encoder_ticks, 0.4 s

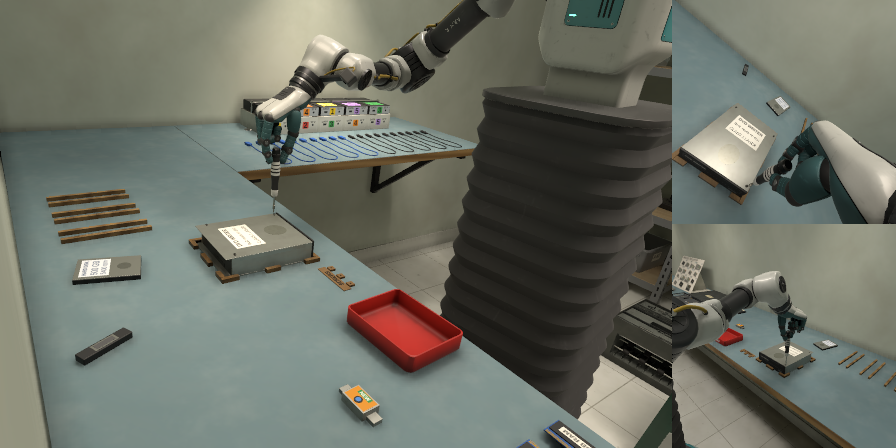R joints -14 48 117 28 -57 31, 414 -396 961, 7 2 -100, 99 -9 7, 3, tips 18 34 124, 15 62 125, 7 44 66, -9 41 58, -20 39 54. Torso joints 456. Base. Camera 978 338 1226, -66 -64 -40, -72 68 9
1884,2598,3383,2367,1398,2396,3,18,34,124,15,62,125,7,44,66,-9,41,58,-20,39,54,456,0,0,2048

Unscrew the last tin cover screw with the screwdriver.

1878,2633,3394,2397,1407,2405,0,18,45,121,17,50,122,7,44,66,-10,41,58,-20,39,54,456,0,0,2048
